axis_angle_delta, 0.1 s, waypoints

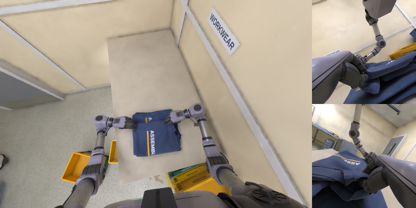R 340 -112 91, -17 46 -87, 0 88 47, 1, tips 16 42 123, 21 58 125, 5 57 125, -11 51 120, -29 52 109. L 341 142 91, -23 -72 -65, 0 67 -74, 0, tips 16 -47 121, 21 -59 126, 5 -58 126, -11 -50 122, -29 -51 109. Base. Camera 216 -6 834, 36 -4 -93, -11 -99 0

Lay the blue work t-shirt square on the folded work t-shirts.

right position: 1.5 0.1 -0.4; rotation: 0.01 -0.83 -0.56 1.9; gripper: 0.0; thumb: 0.6 3.8 -2.4; index: -0.2 -2.5 -1.2; middle: 0.0 -1.2 -0.6; ring: 0.1 -0.2 -0.1; little: 0.0 0.0 0.0
left position: 1.4 0.0 -0.4; rotation: -0.43 -0.66 0.62 3.6; thumb: 0.5 -3.2 -2.1; index: -0.2 2.7 -1.3; middle: 0.0 1.3 -0.7; ring: 0.0 -0.1 -0.1; little: 0.0 -0.1 0.0
base: -0.1 0.0 0.0
